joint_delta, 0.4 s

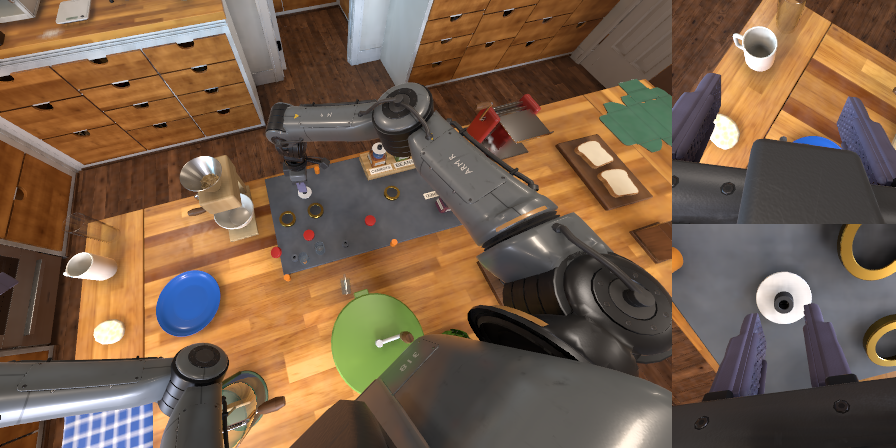R joints 85 18 -114 55 -66 11 73, 608 -211 991, 0 0 -100, -83 55 0, 32. L joints 41 -3 32 107 0 -102 -32, 613 441 1283, 71 0 -70, 0 -100 0, 94. Torso joints 581. Base. Head -39 69. Camera 203 -35 1688, 28 -23 -93, -63 -77 0

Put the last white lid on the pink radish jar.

R498499500497503499499500 L500500500500500500499500 B500500500
